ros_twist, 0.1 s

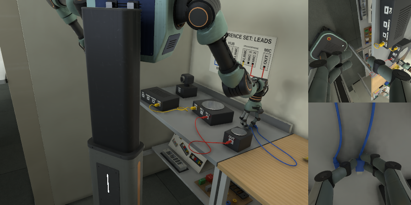R 493 -442 25, -2 3 -100, -59 81 3, 8, tips 0 -13 145, 12 10 146, -12 15 147. L 375 346 178, 13 -57 -81, 59 -62 52, 30, tips 0 24 146, 12 -23 147, -12 -23 147. Base. Camera -731 -450 608, 83 39 -39, 44 -90 3

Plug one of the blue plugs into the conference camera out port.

right_twist: {linear: {x: 0.015, y: -0.006, z: 0.184}, angular: {x: 0.00, y: -0.04, z: -0.05}}
right_gripper: {position: 0.000}
right_thumb: {thumb_x: 0.000, thumb_y: 0.000, thumb_z: 0.000}
right_index: {index_x: 0.000, index_y: 0.000, index_z: 0.000}
right_middle: {middle_x: 0.000, middle_y: 0.000, middle_z: 0.000}
left_twist: {linear: {x: 0.000, y: 0.000, z: 0.000}, angular: {x: 0.00, y: 0.00, z: 0.00}}
left_gripper: {position: 0.030}
left_thumb: {thumb_x: 0.000, thumb_y: 0.000, thumb_z: 0.000}
left_index: {index_x: 0.000, index_y: 0.000, index_z: 0.000}
left_middle: {middle_x: 0.000, middle_y: 0.000, middle_z: 0.000}
cmd_vel: {linear: {x: 0.000, y: 0.000}, angular: {z: 0.00}}
